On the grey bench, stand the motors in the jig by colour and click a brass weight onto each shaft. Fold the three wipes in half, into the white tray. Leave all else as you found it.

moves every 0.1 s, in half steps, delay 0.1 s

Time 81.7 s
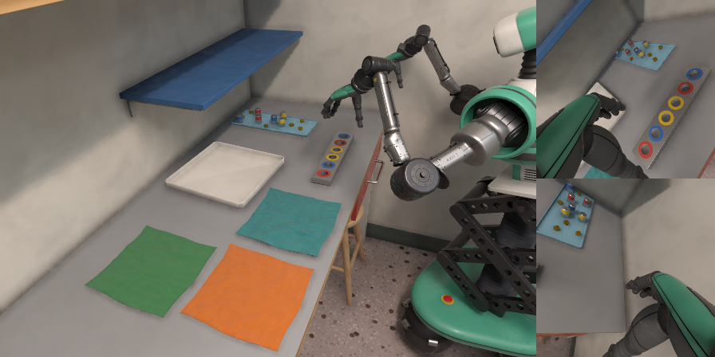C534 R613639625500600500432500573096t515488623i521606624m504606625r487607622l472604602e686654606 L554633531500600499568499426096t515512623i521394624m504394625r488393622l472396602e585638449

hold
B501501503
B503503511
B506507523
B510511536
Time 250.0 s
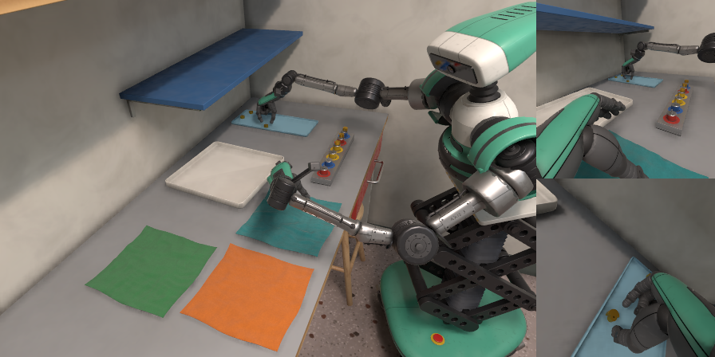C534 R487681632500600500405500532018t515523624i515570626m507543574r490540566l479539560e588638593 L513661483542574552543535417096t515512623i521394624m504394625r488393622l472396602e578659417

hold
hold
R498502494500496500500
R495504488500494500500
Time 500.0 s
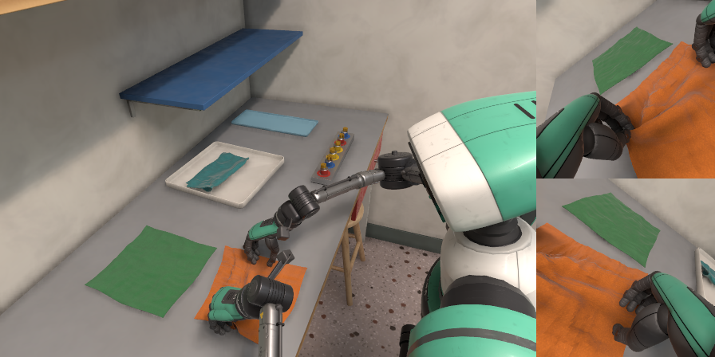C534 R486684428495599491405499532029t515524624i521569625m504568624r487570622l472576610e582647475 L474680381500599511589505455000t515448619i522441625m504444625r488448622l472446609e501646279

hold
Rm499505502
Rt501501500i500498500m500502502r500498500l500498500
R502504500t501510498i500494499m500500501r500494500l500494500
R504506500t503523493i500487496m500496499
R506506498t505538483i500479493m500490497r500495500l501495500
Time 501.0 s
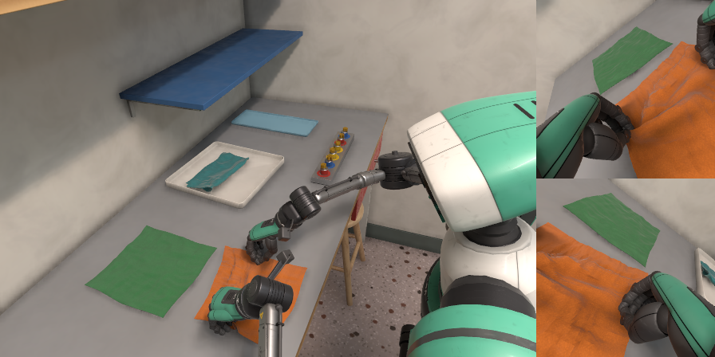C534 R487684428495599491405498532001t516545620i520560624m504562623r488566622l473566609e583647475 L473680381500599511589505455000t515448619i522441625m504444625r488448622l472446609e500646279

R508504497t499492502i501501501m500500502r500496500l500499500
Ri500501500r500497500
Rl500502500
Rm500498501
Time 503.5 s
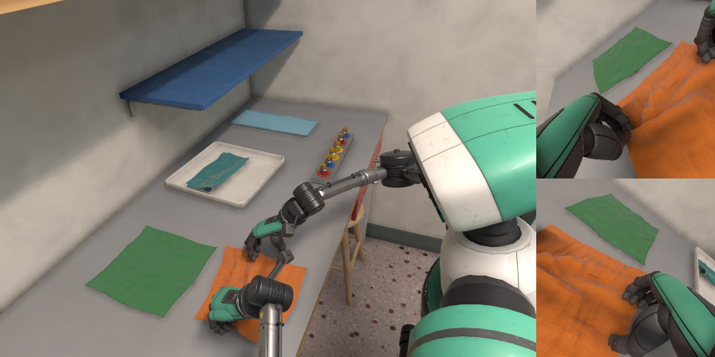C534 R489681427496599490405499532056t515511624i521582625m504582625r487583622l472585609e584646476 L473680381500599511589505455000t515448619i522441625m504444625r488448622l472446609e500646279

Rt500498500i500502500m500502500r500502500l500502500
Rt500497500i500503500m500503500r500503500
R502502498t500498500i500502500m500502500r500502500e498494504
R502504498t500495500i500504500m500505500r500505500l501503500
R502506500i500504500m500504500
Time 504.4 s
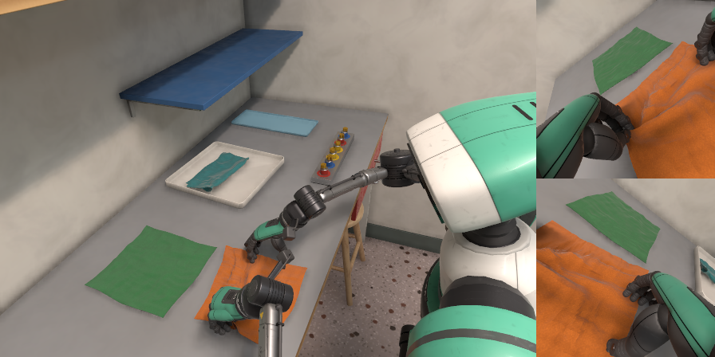C534 R490683427496599491405499532068t515505624i521588625m504588625r487589622l472590609e584646476 L473680381500599511589505455000t515448619i522441625m504444625r488448622l472446609e500646279

hold
hold
hold
R504506498t500506500i500497500m500499501r500495500l500496500
R506506498t501521499i500489500m500495500r500493500l500494500
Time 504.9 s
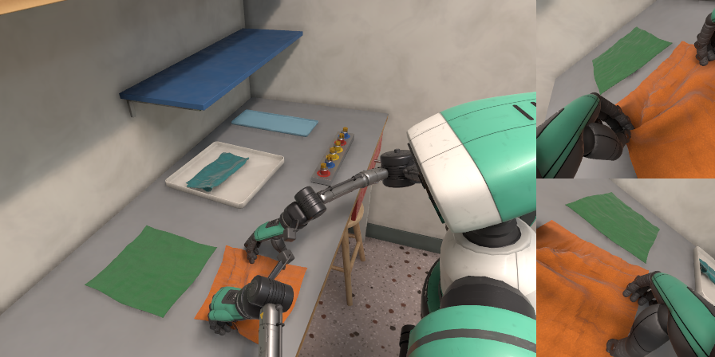C534 R490684427495599491405498532067t515506624i521588625m504588625r487588622l473589609e584646476 L473680381500599511589505455000t515448619i522441625m504444625r488448622l472446609e500646279

R506506498t503540492i500479498m500488499l500495500
R506506498t505554480i499469494m500480497r500494500l500495500
R508506497t504538484i499475494m500477497r500491500l500491500
R508504497t498472507i500512502m500497502r500497500l500498500
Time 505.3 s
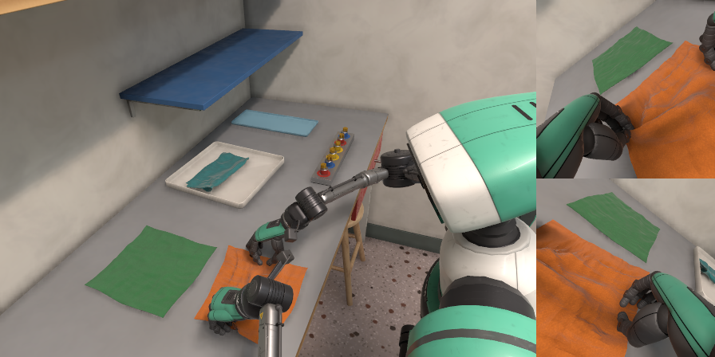C534 R491684427495599491405498532000t518554613i520561622m504572623r487581622l473581609e585647477 L473680381501599511589505455000t515448619i522441625m504444625r488448622l472446609e500646279

R508504497t497459512i501519503m500508503r500499500l500502500
R508504497t497471510i501509503m500503503r500491499l500496500
R506504498t499487502i501504501m500507502r500496499l500499500
R506506498t500497500i500499500m500505502r500497500l500498500
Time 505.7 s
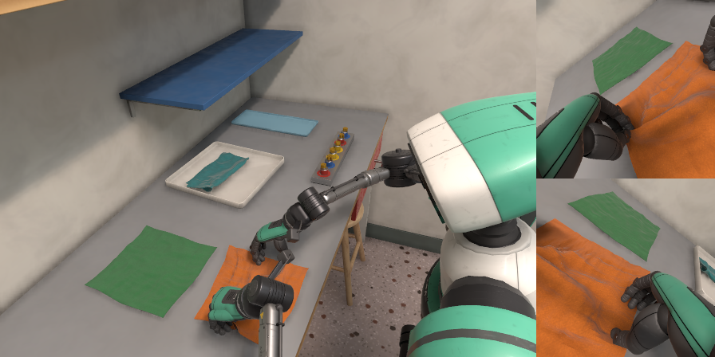C534 R492684426495599491405498532039t515520625i521575626m504573625r487575621l472577609e585646477 L474680381500599511589505455000t515448619i522441625m504444625r488448622l472446609e500646279

R506506498m500505501r500502500
R506506498m500505502
hold
R504506498t500497500
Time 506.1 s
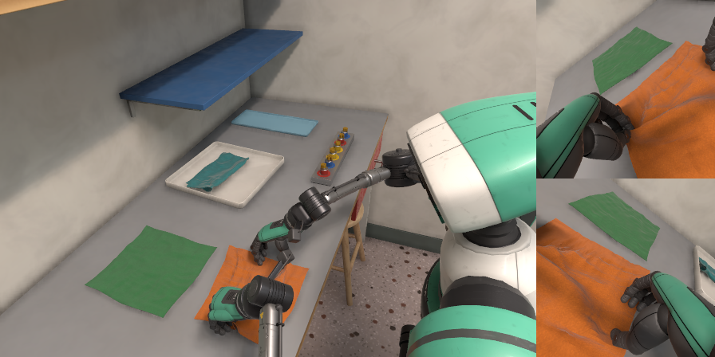C534 R492684426495599491405498532042t515519624i521576625m504576625r487576621l472578609e586646477 L474680381500599511589505455000t515448619i522441625m504444625r488448622l472446609e500646279

Rm500504501
hold
Rt500496500
Rt500499500i500499500m500501501r500499500l500499500
Rt500507499i500496499m500499500r500495500l500495500
Rt501521495i500489498m500495499
Rt504538487i499481496m500489498r500496500l500496500
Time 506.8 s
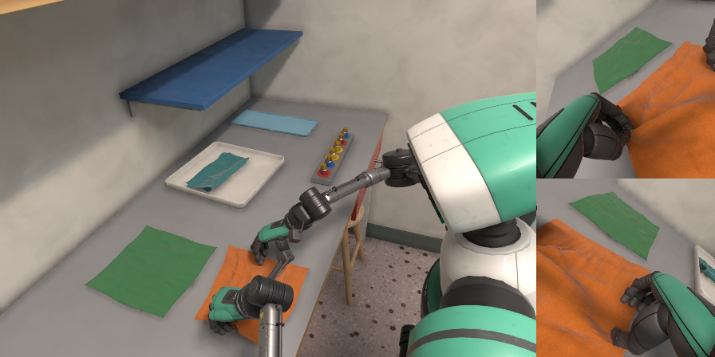C534 R493684426495599491405498532033t515526623i521571624m504576625r487573621l472575609e586646477 L473680381500599511589505455000t515448619i522441625m504444625r488448622l472446609e500646279

Rt506546476i499474492m500483496r500497500l500497500
Rt505533482i499479493m500483496r500495500l500495500
R502504498500500500500t497473510i501509503m500500502r500498500l500498500
Rr500497500
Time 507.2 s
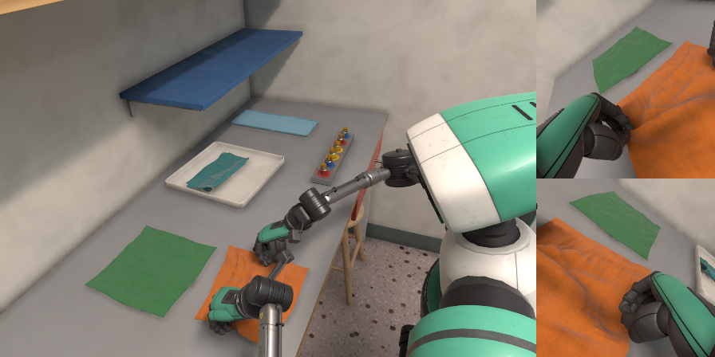C534 R493684426495599491405498532000t517553615i520560623m504561622r487570622l472570609e586647477 L473680381500599511589505455000t515448619i522441625m504444625r488448622l472446609e500646279

Rt498475509i501506502m500505503r500496500l500499500
Rm500503502r501495500
Rt500498501r500497500
Rt500502500r500495500l500495500
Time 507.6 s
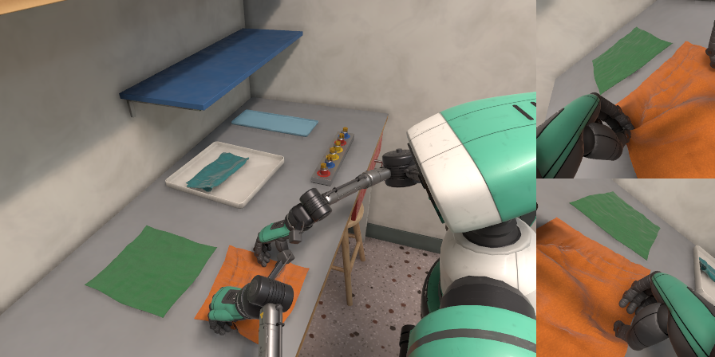C534 R493684426495599491405498532020t515530624i521566625m504564624r488566622l472569609e586647477 L473680381500599511589505455000t515448619i522441625m504444625r488448622l472446609e500646279

Rt502518495i500492498m500499500
R500504500500500500500t504535484i499482494m500493498
Rt507545471i499474489m501488495l500498500
Rt505531479m501488496r500498500l500497500
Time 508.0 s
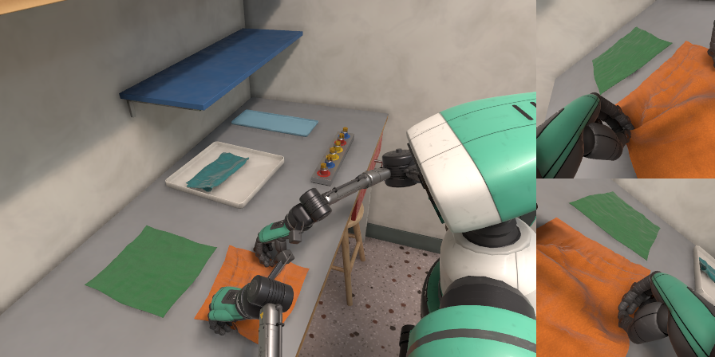C534 R493684426495599491405498532000t516553616i520559623m504558622r487562621l472565609e586647477 L473680381501599511589505455000t515448619i522441625m504444625r488448622l472446609e500646279

Rt504520487i500482492m500494498r500498500
Rt499477509i501503502m499507504r500501500l501501500
hold
Ri499503502
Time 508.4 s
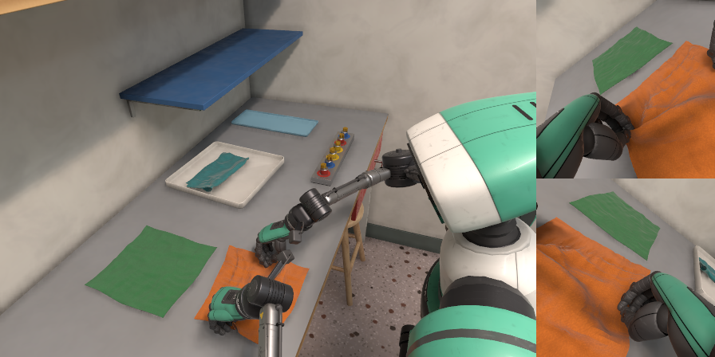C534 R493684426495599491405498532003t516541622i521560624m504558623r487563621l473564609e586647477 L473680381500599511589505455000t515448619i522441625m504444625r488448622l472446609e500646279

R502502500m500505503r500501500l500501500
Rt499494501i500502501m500505503
R500500500t499491502i500505501m500509503r500503500l500503500
R500496500500500498500t499493501i500503500m500508503r500501500l500501500
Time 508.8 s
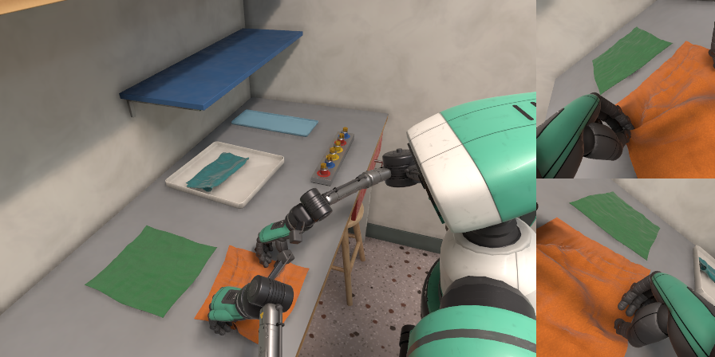C534 R493684426495599491405498532014t515532624i521562625m504560624r487564621l473565609e586647477 L474680381500599511589505455000t515448619i522441625m504444625r488448622l472446609e500646279

R500492500t500489501i500508500m500513503r500505500l500505500
R500488500502500498500t500497500i500501500m500508502r500500501l500500499
R500486500t500496500i500504500m500511501r500505500l500505500
R500486498502502498500t500502500i500499500m500500499r500501500l500502500
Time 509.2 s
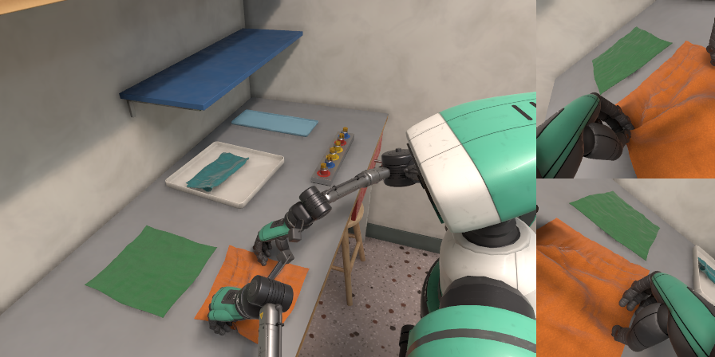C534 R493682426496600492405499532030t515524625i521567626m504572627r487567622l473568609e585646477 L473680381500599511589505455000t515448619i522441625m504444625r488448622l472446609e500646279

R500490498t500496500i500506500m500502499r500507500l500507500
R500492498t500500499i500501500m500496499r500501500l500501500
R500496498502500500500t500495500i500506500m500503500r500506500l500506500
R502498498504500500500t501500500i500500499m500499500r500500499l500501500
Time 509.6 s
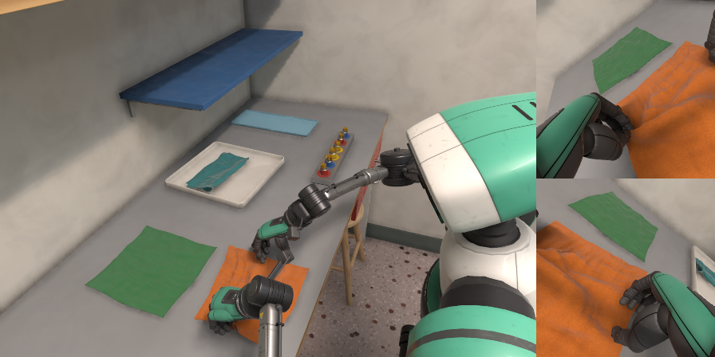C534 R493680426497600493406499533034t515523624i521571626m504572626r487571622l472573609e584646477 L473680381500599511589505455000t515448619i522441625m504444625r488448622l472446609e500646279

Rt500494500i500506500m500505500r500506500l500506500
R502500498502500498500t500499500i500501500m500500499r501500500l500500499
R500500498502500498500t500494500i500506500m500505499r500506500l500505500
R500498498t500499500i500501500m500501500r500501500l500501500
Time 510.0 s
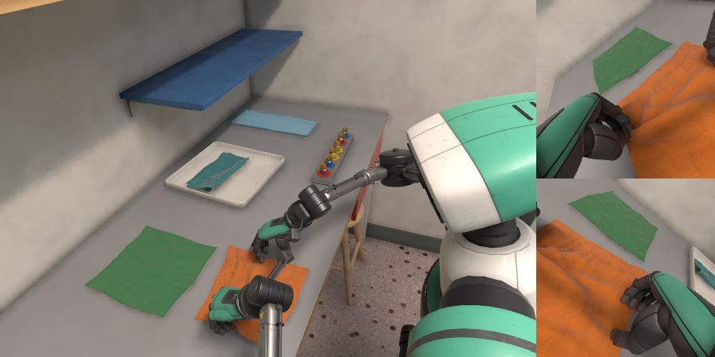C534 R493680425498600495406500533041t515519625i521575625m504575625r488575622l472577609e583646476 L473680381500599511589505455000t515448619i522441625m504444625r488448622l472446609e500646279

R500498498502502500500t500494500i500506500m500506500r500506500l500506500
R502498498502502500500t500499500i500501500m500501500r500501500l500504500
R502500498t500494500i500505500m500505500r500506500l500506500
R502500498502500498500t500499500i499500500m500501500r500501500l500505500
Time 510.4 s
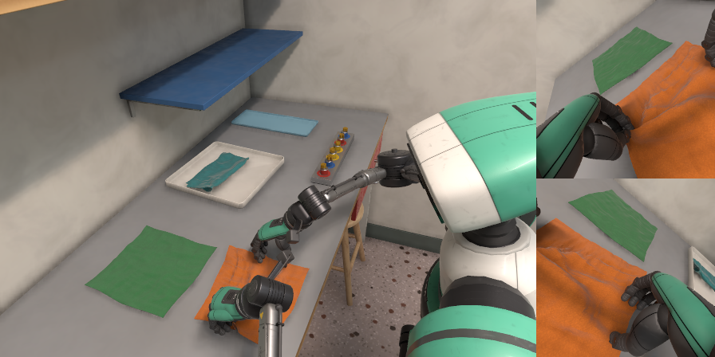C534 R493680425498600496406499534049t515515625i521579625m504579625r488580622l472583609e582646476 L473680381500599511589505455000t515448619i522441625m504444625r488448622l472446609e500646279

R502500498504500498500t500494500i500506500m500506500r500506500
Rt500499500i500501500m500501500r500501500l500503500
R500500498502502500500t500494500i500506500m500506500r500505500l500503500
R500500498502502500500t500499500i500501500m500501500r500501500l501501500
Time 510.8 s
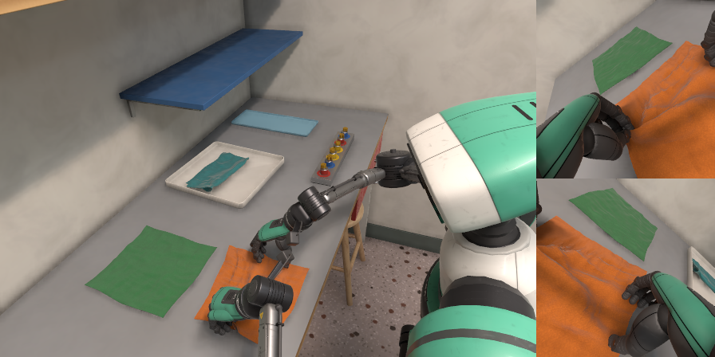C534 R494680425499600498406500534057t515511625i521583625m504583625r488584622l472589609e581646475 L473680381500599511589505455000t515448619i522441625m504444625r488448622l472446609e500646279

Rt500494500i500506500m500506500r500506500l501502500
R502502498502500498500t500497500i500501500m500501500r500501500l500499500
R502506498502500498500t500493500i500506500m500506500r500506500l500504499
R502508498504500500500t500490500i500510500m500510500r500510500l500508497
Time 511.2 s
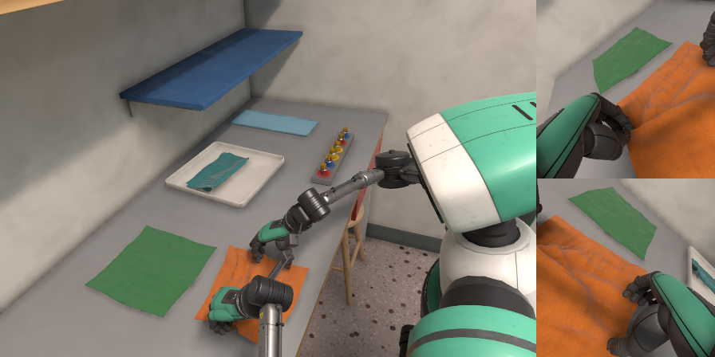C534 R494681424500600499406500535067t515506625i521587626m504587625r488588622l472590609e580646475 L473680381500599511589505455000t515448619i522441625m504444625r488448622l472446609e500646279

R500510500t500489500i500512500m500512500r500512500l500510496
R500512500
R500512500
R502510500
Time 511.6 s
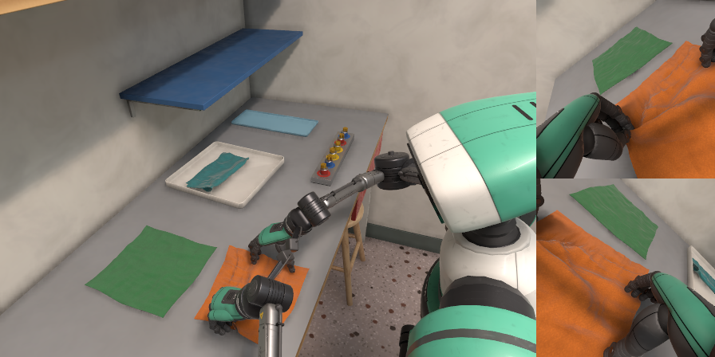C534 R494683424499600500406499535089t514495625i521599625m504599625r487599622l473599605e580647475 L473680381500599511589505455000t515448619i522441625m504444625r488448622l472446609e500646279

R502508500
R502506500
R500506500
R500506500
hold
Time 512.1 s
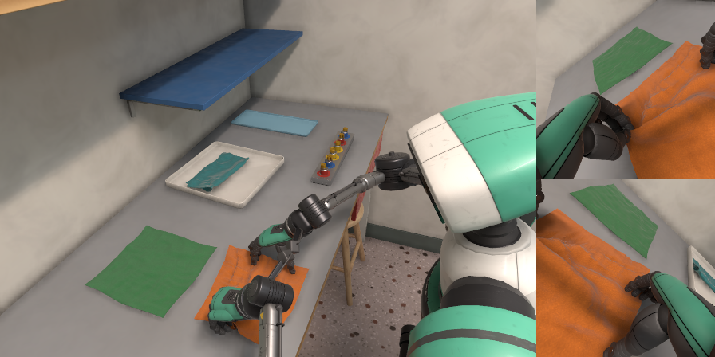C534 R494684424498600501406498535090t514494625i521599625m504599625r487600622l473599605e580648475 L474680380500599511589505455000t515448619i522441625m504444625r488448622l472446609e500646279

Rt501500500
hold
Rt501502500i500498500m500498501r500498500l500499500
Rt501512502i500494501m500496501r500494500l500496502
Rt501529502i500485502m500491501r500494500
Rt502541498i499479501m500487500r500495500l499498501
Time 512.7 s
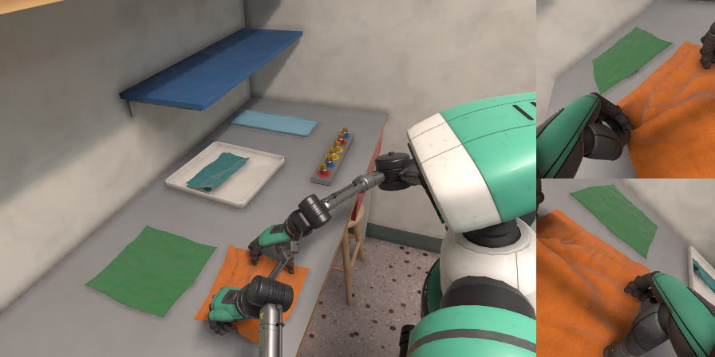C534 R493684424498600501406498535078t515502626i521593626m504598625r487595622l473595607e580648475 L473680380500599511589505455000t515448619i522441625m504444625r488448622l472446609e500646279

Rt502547493i499477500m501484499
Rt503545489i500480498m501486499r500497500l500498501
Rt504537482i500470491m500477497r500493500l500493502
Rt502513492i500474493m500476497r500488500l500488502
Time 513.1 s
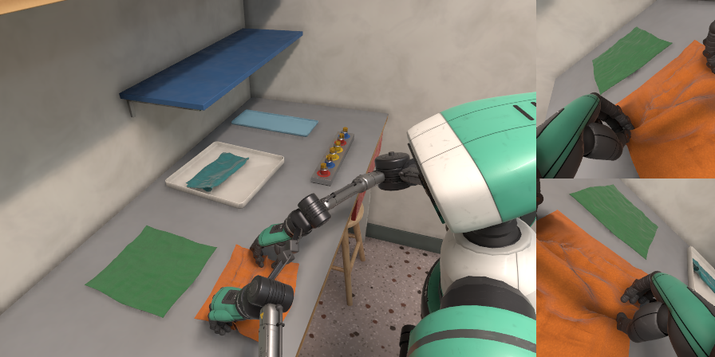C534 R493684425499600501406498535006t518553616i520570626m504578624r488590622l472592608e580648475 L473681381501599511589505455000t515448619i522441625m504444625r488448622l472446609e500646279

Rt500499499i500484495m500483498r500488500l500491501
Rt498483507i500503501m500501501r500496500l500498500
Rt497463510i500521503m500520503r500507500l500506499
Rt497453509i500531503m500527503r500512500l501508499
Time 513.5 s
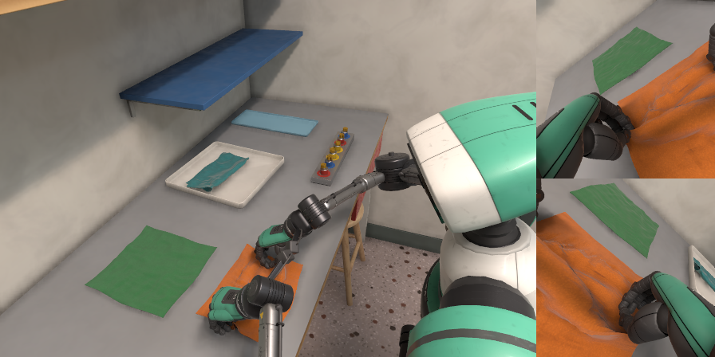C534 R494684424499600500406499535011t516539620i520563624m504568623r488582622l472585609e580648475 L473680381500599511589505455000t515448619i522441625m504444625r488448622l472446609e500646279

Rt499463504i501532502m500526502
Rt499475500i501527499m500521500l501502500
Rt499480498i501519497m500515499l500503499
Rt499483498i500505498m500511499
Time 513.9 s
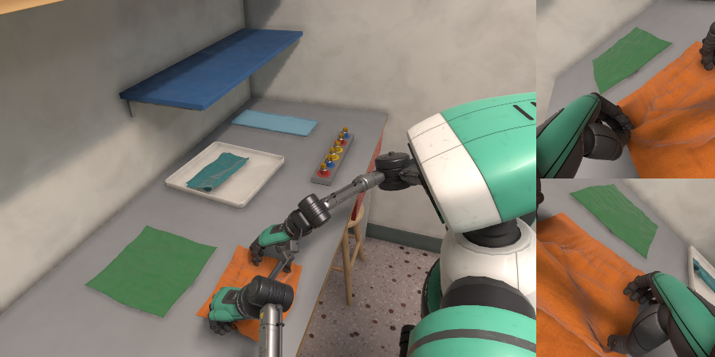C534 R493684424499600500406499535073t515508625i521598625m504594625r488592622l473591608e580648475 L473680381500599511589505455000t515448619i522441625m504444625r488448622l472446609e500646279

R504506500500500498500t500484498i500495501
Ri500494502m500506500
Rt500511501i500491502m500497501r500498500l500498501
Rt501528499i499486501m500491501
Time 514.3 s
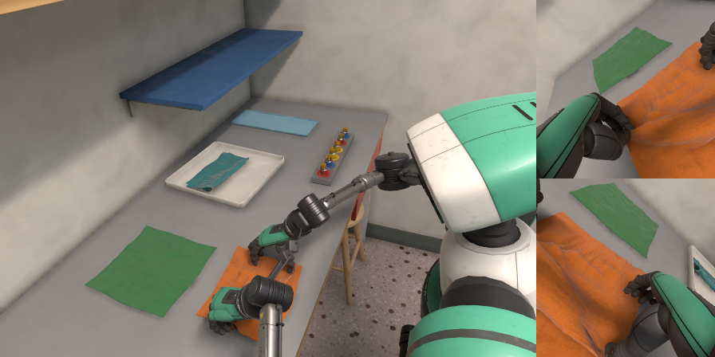C534 R493684424499600500406499535079t515501624i521594626m504598624r488592622l473593608e580648475 L473680381500599511589505455000t515448619i522441625m504444625r488448622l472446609e500646279

Rt502546492i499477499m500485500
Rt504549486i499475498m500483499r500498500
Rt503530488i500476496m500481498r500493500l500494501
Rt498469506i501503500m500497501l499497500
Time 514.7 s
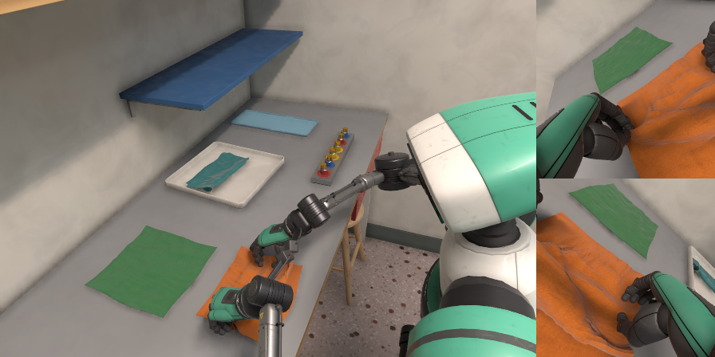C534 R493684425499600501406499535009t518552614i520572625m504580624r488588622l473590609e580648475 L473680381501599511589505455000t515448619i522441625m504444625r488448622l472446609e500646279

Rt497464510i501506500m500498501r500491500l500491500
R502504498t497462508i501517501m500507501r500499500l500499500
Rt499478501i501522500m500513501r500507500l500506499
Rt499483500i500521499m500515501
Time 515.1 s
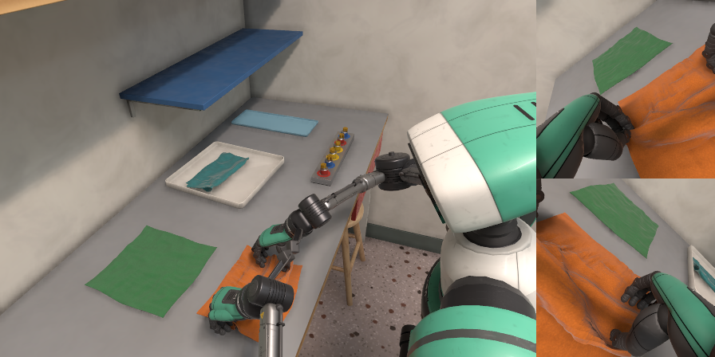C534 R494684424499600501406499535054t515512624i521580625m504581625r488584622l472586609e580648475 L474680380500599511589505455000t515448619i522441625m504444625r488448622l472446609e500646279

Rt500487500i500520499m500514501
R498506502t500493500m500512501
Ri500497501m500512501
hold
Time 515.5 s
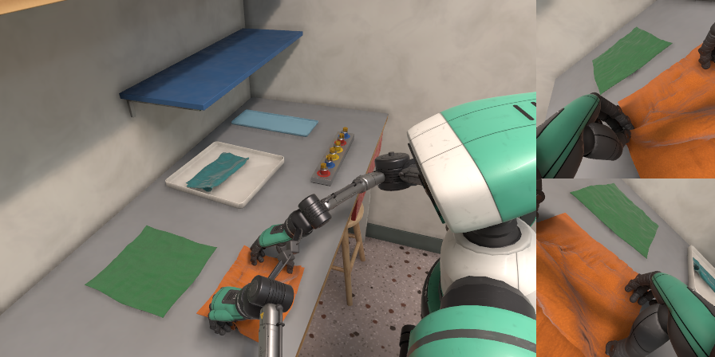C534 R494684424499600501406499535076t515502624i521599624m504587625r488590622l472591608e580648475 L474680380500599511589505455000t515448619i522441625m504444625r488448622l472446609e500646279

Rt500511500i500491501m500499500r500496500l500496501
Rt501526499i499487501m500492500
Rt502541494i499481501m500487499
Ri499482500m500486499r500496500l500496500
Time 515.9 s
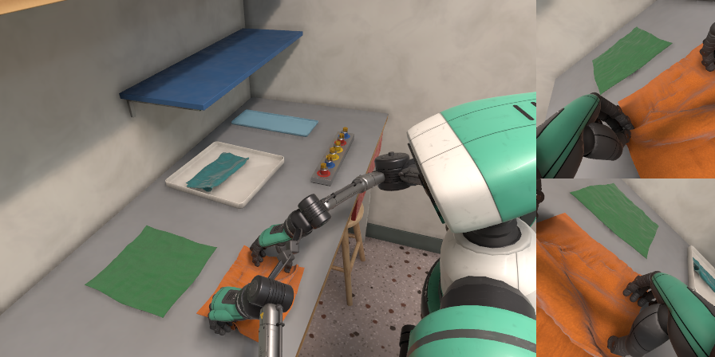C534 R493684424499600501406499535048t515522624i521588626m504583625r488586622l472588609e580648475 L473680380500599511589505455000t515448619i522441625m504444625r488448622l472446609e500646279

Rt502518495i500483498m500487499r500491500l500491500
Rt500501499i500486498r500491500l500493500
Rt499487503i500494499m500501501r500497500l500498501
Rt498474505i500504500m500512501r500506500l501505501
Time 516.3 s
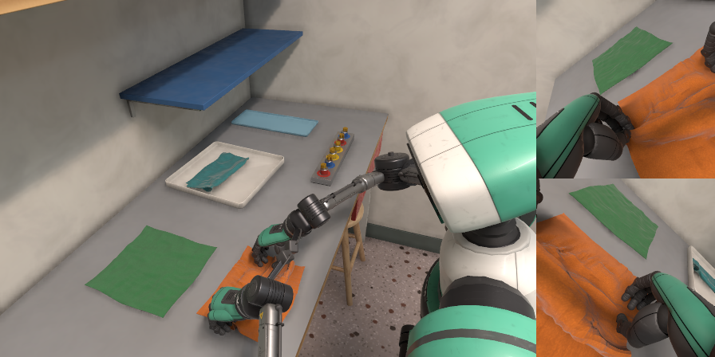C534 R493684425499600501406498535023t517537620i521579625m504571624r488578622l472580609e580648475 L473680381500599511589505455000t515448619i522441625m504444625r488448622l472446609e500646279

Rt498470504i500508500m500516501r500510500l501507500
Rt499477502i501509500m500514501l501504500
Rt500486501i501509501m500511501l500504499
Rt500490500i501508500m500509501l500503499
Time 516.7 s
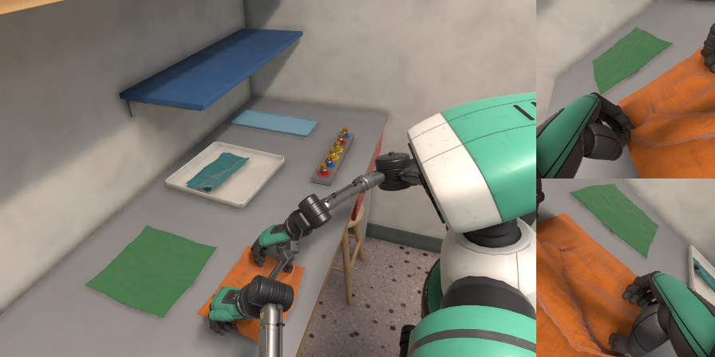C534 R494684424499600501406499535060t515509624i521584625m504584625r488587622l473587610e580648475 L474680380500599511589505455000t515448619i522441625m504444625r488448622l472446609e500646279

Rt500493500i501507500m500509501
Rt500499500i501507500
Rt500502500m500507501
Rt500504500i500497500m500502501r500499500l500498500
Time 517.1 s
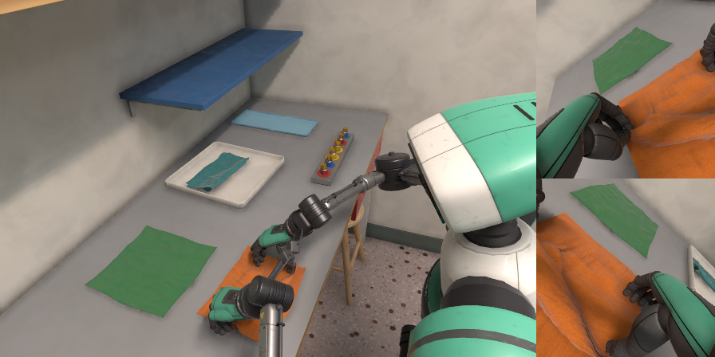C534 R494684424499600501406499535069t515504625i522590626m504586625r488587622l473590609e580648475 L474680380500599511589505455000t515448619i522441625m504444625r488448622l472446609e500646279

Rt501515500i499493500m500497500r500495500l500495500
Rt502537494i499480499m500490499
Rt504553484i499470496m500484498r500495500l500496500
Rt504544484i499473495m500483497r500493500l500494500
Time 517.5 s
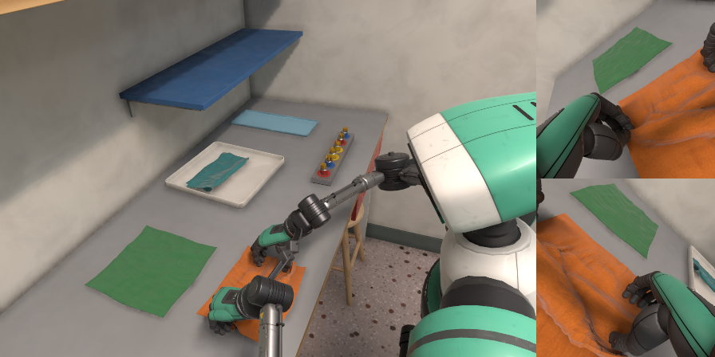C534 R493684424499600501406499535025t517537620i521577625m504577624r488582622l473584609e580648475 L473680380500599511589505455000t515448619i522441625m504444625r488448622l472446609e500646279

Rt498475504i500504500m500505501r500499500l500499500
Rt497454511i500522502m500515502r500505500l500503501
Rt497451509i501526502
Rt499479501i501524500m500512501
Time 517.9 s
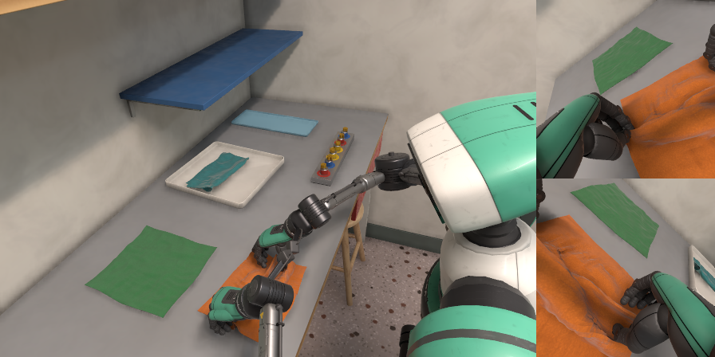C534 R494684424499600501406499535053t515513624i521580625m504582624r488584622l473586610e580648475 L474680380500599511589505455000t515448619i522441625m504444625r488448622l472446609e500646279

Rt500490500i501517499m500507501l500502500
R498500500500500500500i501512499m500507501
Rt500499500m500508502
Ri500493501
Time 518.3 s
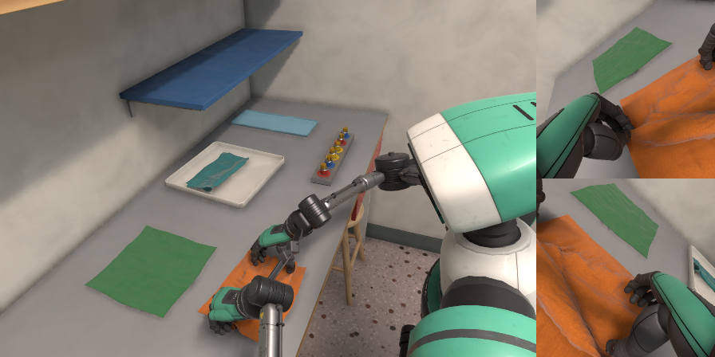C534 R494684424499600501406499535072t515504624i522597624m504586625r488585622l472588610e580648475 L473680381500599511589505455000t515448619i522441625m504444625r488448622l472446609e500646279

Rt500504500i499489501
hold
R498502502498500498500t500498500i500501500m500511500r500506500l500505498
R496504504496500494500i500504500m500512500
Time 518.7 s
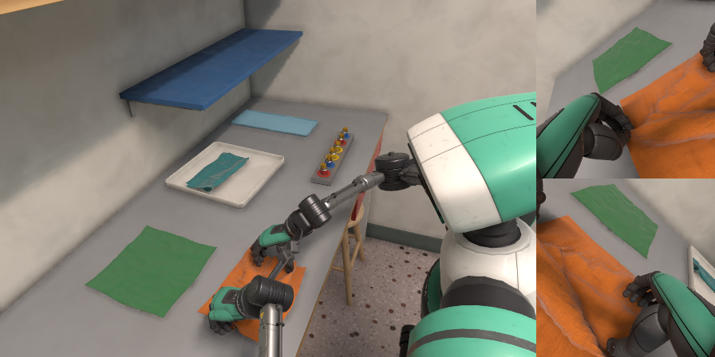C534 R494684424499600500406499535065t515506624i521587625m504587625r488587622l472588609e580648475 L474680381500599511589505455000t515448619i522441625m504444625r488448622l472446609e500646279

R494504504495500490500m500512500
R494502504495500486500t500497500i500502500m500513500r500503500l500502499
R492502505493500488500t500497500i500502500m499515500r500503500l500503499
R488502507495502492500i500502500m499515500
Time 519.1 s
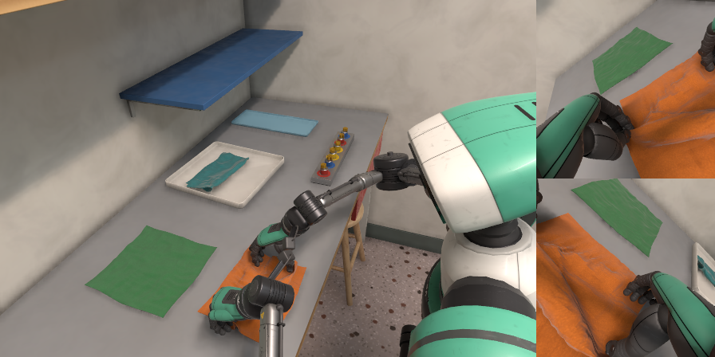C534 R494683424506600497406506535074t515502624i521591625m504590624r488593622l472593607e578647474 L474680380500599511589505455000t515448619i522441625m504444625r488448622l472446609e500646279

R488504507498500494500t500498500i500504500m499515500r500502500
R488506507m500514500l500501500
R488506507498500498500t500498500i500503500m500515500r500502500l500501500
R486506507
